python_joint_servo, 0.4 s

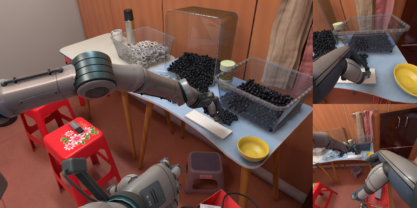R joints 124 55 63 123 109 28 -139, 450 36 309, -28 67 -69, 91 41 3, 93, tips 15 -10 122, 21 103 119, 4 105 123, -13 105 119, -28 101 98. L joints 104 3 -35 62 -83 17 151, 734 445 84, 45 -28 -85, -52 -85 0, 0, tips 15 -37 122, 15 -65 123, 6 -33 78, -8 -30 70, -18 -31 63. Torso joints 740. Camera 484 -259 686, 1 81 -58, 100 -6 -6
right.servo_j([2.168, 0.953, 1.104, 2.150, 1.904, 0.490, -2.423])
right.gripper.move(0.093)
right.move_thumb(0.015, -0.010, 0.122)
right.move_index(0.021, 0.103, 0.119)
right.move_middle(0.004, 0.105, 0.123)
right.move_ring(-0.013, 0.105, 0.119)
right.move_little(-0.028, 0.101, 0.098)
left.servo_j([1.818, 0.060, -0.609, 1.074, -1.444, 0.305, 2.633])
left.gripper.move(0.000)
left.move_thumb(0.015, -0.037, 0.122)
left.move_index(0.015, -0.065, 0.123)
left.move_middle(0.006, -0.033, 0.078)
left.move_ring(-0.008, -0.030, 0.070)
left.move_little(-0.018, -0.031, 0.063)
torso.move(0.740)

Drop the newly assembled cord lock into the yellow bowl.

right.servo_j([2.172, 0.954, 1.109, 2.148, 1.909, 0.498, -2.427])
left.servo_j([1.782, 0.014, -0.513, 0.995, -1.251, 0.202, 2.568])
left.move_thumb(0.016, -0.042, 0.120)
left.move_index(0.016, -0.061, 0.122)
left.move_ring(-0.008, -0.029, 0.069)
left.move_little(-0.016, -0.031, 0.064)
torso.move(0.737)
